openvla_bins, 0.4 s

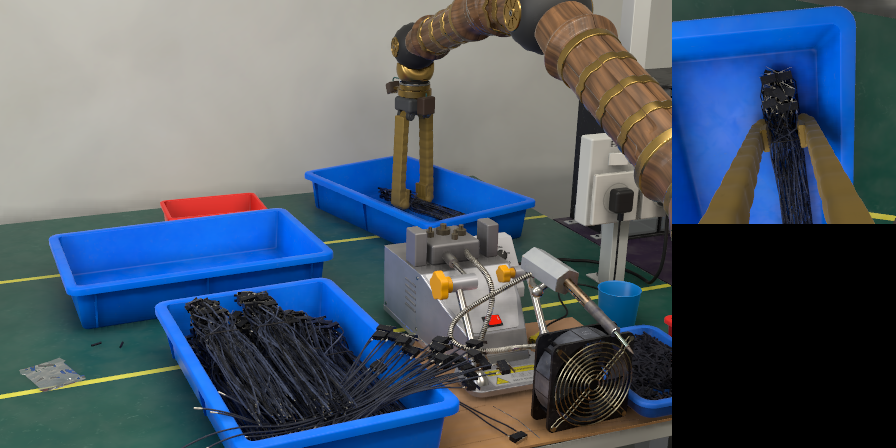R 163 -59 2097, 0 95 32, 80 -20 57, 42. Camera 642, 0 -95 -32

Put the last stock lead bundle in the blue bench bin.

128 97 118 128 128 128 60
